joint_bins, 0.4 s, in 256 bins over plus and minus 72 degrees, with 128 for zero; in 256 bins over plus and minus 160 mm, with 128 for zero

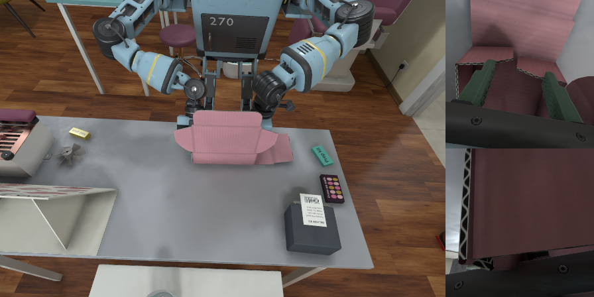R joints 102 30 -102 100 33 -69 85, 594 -128 43, 65 -2 -76, -2 100 -5, 15. L joints 121 17 -112 78 100 -70 -31, 562 84 92, 1 -1 -100, 100 1 1, 58. Torso joints 417. Base. Camera 1061 -42 693, -60 2 -80, -3 100 4

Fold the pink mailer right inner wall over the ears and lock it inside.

130 130 129 134 130 125 128 0 135 139 131 136 137 124 137 0 129 128 128 128
